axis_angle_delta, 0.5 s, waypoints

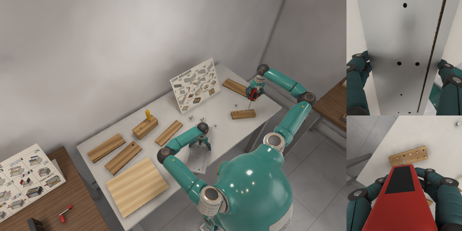R 411 -524 243, -2 0 -100, 71 70 -1, 35, tips 0 -27 145, 12 24 146, -12 26 146. L 414 -50 46, 0 0 -100, -79 -62 0, 120, tips 0 71 147, 12 -66 147, -12 -66 147. Base. Camera -72 534 1403, 48 -36 -80, -62 -79 -2

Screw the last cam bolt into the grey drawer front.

right position: 0.0 0.0 0.1; gripper: 2.0; thumb: 0.0 4.4 -2.5; index: 0.0 -3.4 -1.6; middle: 0.0 -3.5 -1.5
left position: 0.5 0.9 0.1; rotation: 0.01 0.00 1.00 36.1; gripper: 10.5; thumb: 0.0 -5.5 0.2; index: 0.0 4.3 0.1; middle: 0.0 4.2 0.1
base: 0.0 0.0 0.0
